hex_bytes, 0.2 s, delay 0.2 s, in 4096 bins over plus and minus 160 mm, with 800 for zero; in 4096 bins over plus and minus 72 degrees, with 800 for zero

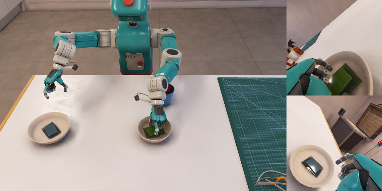R -331 584 707, 10 95 -29, -72 -13 -69, 40, tips 10 -3 76, 10 65 77, 4 29 49, -7 27 43, -14 25 39. L 13 679 612, -22 95 -23, -25 17 95, 29, tips 11 -4 73, 10 -57 73, 4 -30 42, -6 -29 37, -15 -27 34. Camera 1501, -2 65 76, 100 3 0

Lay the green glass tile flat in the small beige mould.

8008008008008008005FC8008008008008008008008008008008008008008008008178177588008008007467F58137FA8007E780D8007FC82280080D80E806808813
